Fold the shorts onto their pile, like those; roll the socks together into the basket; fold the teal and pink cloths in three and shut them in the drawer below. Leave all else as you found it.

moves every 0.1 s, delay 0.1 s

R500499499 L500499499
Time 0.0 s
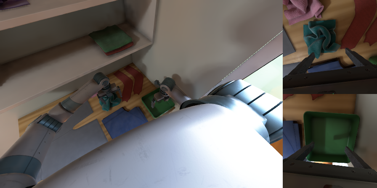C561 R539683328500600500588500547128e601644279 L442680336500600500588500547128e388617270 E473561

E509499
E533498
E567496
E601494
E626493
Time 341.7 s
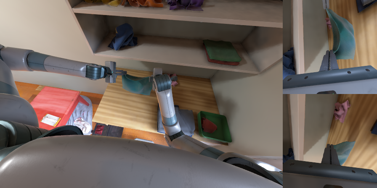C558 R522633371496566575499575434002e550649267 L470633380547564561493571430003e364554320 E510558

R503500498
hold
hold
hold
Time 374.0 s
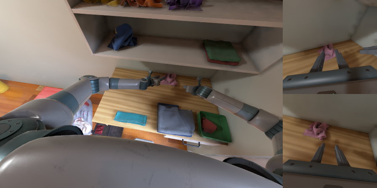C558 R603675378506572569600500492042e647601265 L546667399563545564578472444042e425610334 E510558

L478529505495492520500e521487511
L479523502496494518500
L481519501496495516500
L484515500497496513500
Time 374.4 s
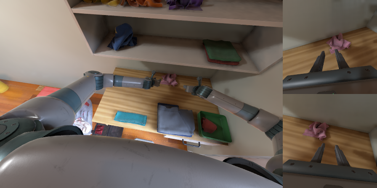C558 R603674378506572569600500492042e647601265 L538679402542563566588491453042e433605339 E510558

L487511499497497510500
L490507499498498507500
hold
hold
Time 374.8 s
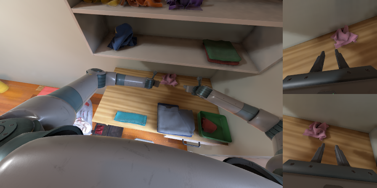C558 R603674378506572569600500492042e646601265 L534682402532569565590499456042e435604340 E510558

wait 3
L498499499
hold
hold
R499500499 L498501499
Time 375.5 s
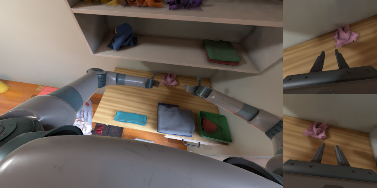C558 R603674378506572569600500492042e647601265 L534683402531569565590500457042e436604340 E510558

R499506499e499509501 L498507499e502507501
R499516499e499518501 L498516499e502516501
R499525499e498526501 L499525499e502525500
R499529500e498529502 L500529499e503529499
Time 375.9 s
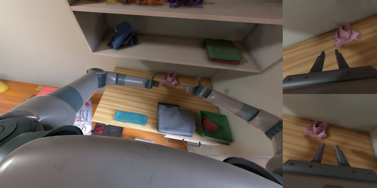C558 R603675378505572569600500492042e647600265 L533683402531569565590500457042e436602340 E510558

R499529499e498529502 L500529499e503529499
R499525499e499527502 L499524499e501526500
R499516499e500521502 L499516499e500520502
Re500511502
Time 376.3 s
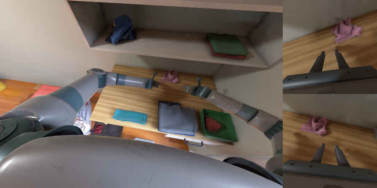C558 R603676378505572569600500492042e646601265 L534684401531569565590500457042e436603340 E510558

L499501499
hold
hold
hold
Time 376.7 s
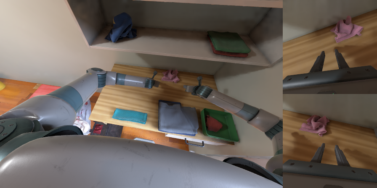C558 R603674378506572569600500492042e647601265 L534683402531569565590500457042e436603340 E510558

hold
L505501503499498499500
L512502508499496499500
L520504513499495499500
L525505517499494499500
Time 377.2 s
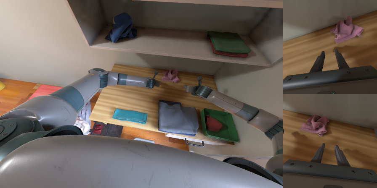C558 R603674378506572569600500492042e647601265 L536684403530570565591499459042e438604340 E510558

L528505519499494499500
R499499499 L529505520499494498500
L528505519499494498500
L527505519499494498500
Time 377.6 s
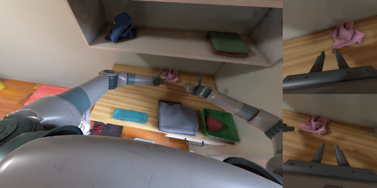C558 R603675378506572569600500492042e646601265 L546686410526570566594497466042e452605339 E510558

L524503516499494499500
L520503513500495499500
L512501507
hold
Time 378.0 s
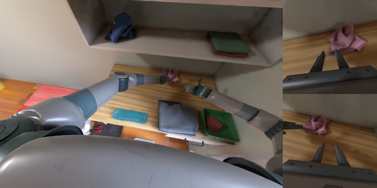C558 R603675378506572569600500492042e646601265 L554688416523571567596495472042e468606335 E510558

hold
L498498499
hold
L499499499
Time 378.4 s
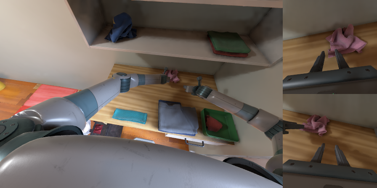C558 R603675378506572569600500492042e646601265 L555688417523571567596495473042e471606334 E510558

L500502499500499500500
L500505499
L500508498e511501495
L499509498
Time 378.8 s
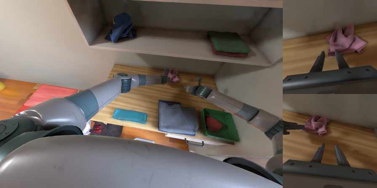C558 R603675378506572569600500492042e646601265 L555690417522571567596495473042e472606334 E510558

L499508500
L499506502
L500505503
L501503504
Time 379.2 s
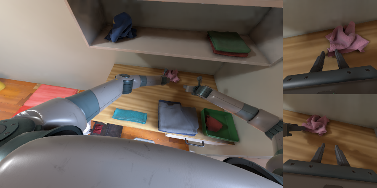C558 R603674378506572569600500492042e646601265 L556693417522571567596495474042e475607332 E510558

hold
hold
L499499499
hold
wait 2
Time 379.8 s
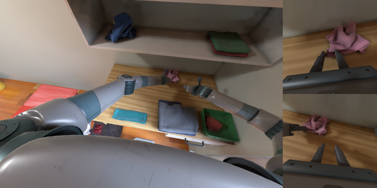C558 R603674378506572569600500492042e646601265 L556694419522571567596495473042e478607331 E510558

hold
L498500499
L498502499
L498503499
L499503498
L498504498
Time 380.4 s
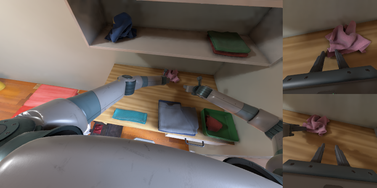C558 R603674378506572569600500492042e646601265 L556694419522571567596495473042e478607331 E510558

L498503499
hold
L499502499499500500494
L500502498
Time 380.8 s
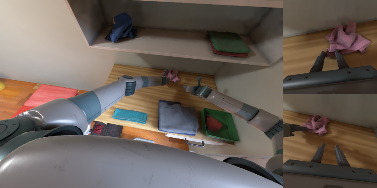C558 R603674379506572569600500492042e646601266 L556694419522570568596495473041e479608331 E510558

L500503498500500500494
L501502498
L501502498500500501494
L502502498
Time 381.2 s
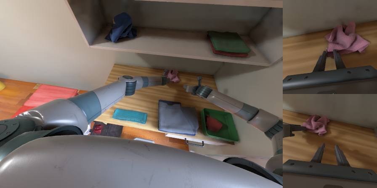C558 R603674379506572569600500492042e646601265 L557694419523570568596494473023e480608330 E510558

L501502498499500501494
L502502497
L501502497499500500494
L502502497
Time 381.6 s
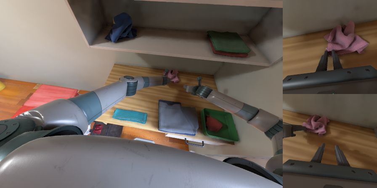C558 R603674379506572569600500492042e646601266 L558694419522570567596495473017e481607330 E510558

L501502497500500500496
L502502497
L502502497
L503502497
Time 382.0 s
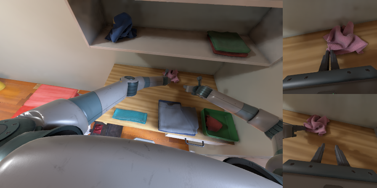C558 R603674379506572569600500492042e646601265 L559694419523570568596495473006e482608329 E510558

L502502497
hold
hold
hold
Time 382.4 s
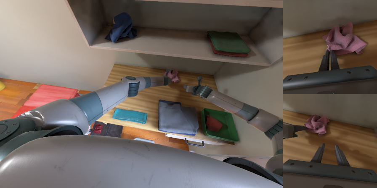C558 R603674379506572569600500492042e646601265 L560694418522570568596495473006e483607328 E510558

L499502497499500500500
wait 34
L499499499500500500500
hold
hold
hold
L498499498
L498498499
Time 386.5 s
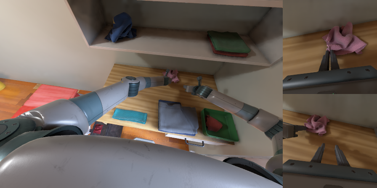C558 R603674378506572569600500492042e646601265 L560694418522570568596495473006e483607328 E510558

hold
hold
hold
L498499498500500500504
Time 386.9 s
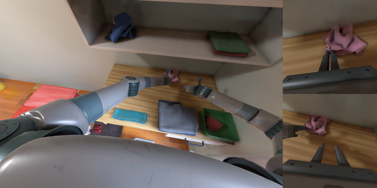C558 R603674378506572569600500492042e646601265 L560694418522570568596495473006e483607328 E510558

hold
hold
hold
L499498498500500500495
L499498498500500500495
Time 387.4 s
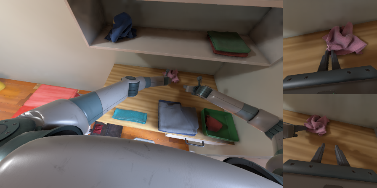C558 R603674378506572569600500492042e646601265 L560694418522570568596495473010e483607328 E510558

hold
hold
hold
hold
hold
L498499499
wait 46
L495496497
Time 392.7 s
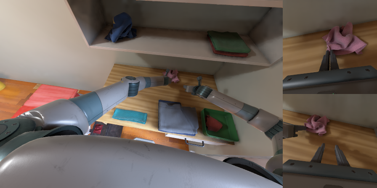C558 R603674378506572569600500492042e646601265 L560694418522570568596495473004e483607328 E510558

L491494495499501500500
L487489494
L484485494499501500500
L482483493499501500500
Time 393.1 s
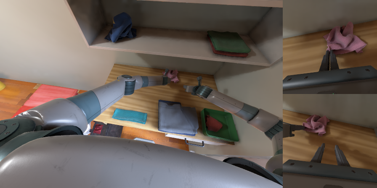C558 R603674378505572569600500492042e646601265 L557692417523571567596495473004e477607331 E510558

L480486493
L478490492498501498500
L476493492498502497500
L470495491497502496500e459498511
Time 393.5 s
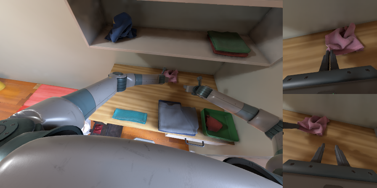C558 R603674378505572569600500492042e646601265 L551688415524571566596494472004e465606336 E510558

L466496490497502496500
L462496489497501496500
L460497487497501496500
L458497486497501496500
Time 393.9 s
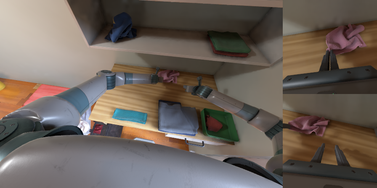C558 R603674378505572569600500492042e646601265 L540686412528572563595489471004e449606339 E510558

L456498486496501496500e449497500
L456497487496501496500e450495498
L457498488497502496500e453494497
L460498488497502496500
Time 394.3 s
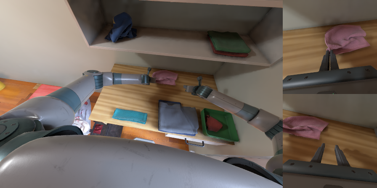C558 R603674378505572569600500492042e647601265 L525686407532573560594483470004e431606338 E510558

L464498488497502496500
L468498489497501496500
L474498491497501496500
L483498494
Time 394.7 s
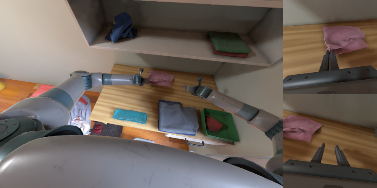C558 R603674378505572569600500492042e647601265 L513685403537574557592478469004e416604336 E510558

hold
L498499498
hold
hold
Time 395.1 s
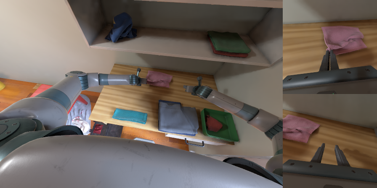C558 R603675378506572569600500492042e647601265 L510685402539574556592476469004e411604335 E510558

R491502503500500501500
R482506507
R473510512500501501500
R468512515499501501500
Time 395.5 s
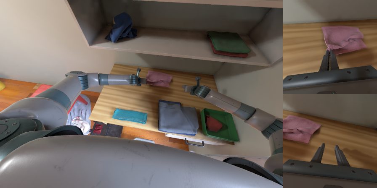C558 R600676380505572569600501492042e645603266 L510685402538574556592476469004e411604335 E510558

R464513517
R462514518
R460515518500500501500e469518528 L499499499
R460515518499501501500
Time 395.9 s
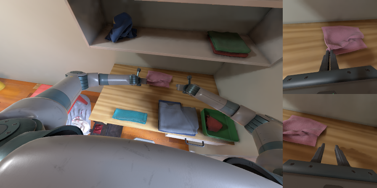C558 R586682387504573568600502491042e634611276 L510685402538574555592476469004e411604335 E510558

R463514518499501501500
R465513517
R469511514500500501500
R473509511500500501500
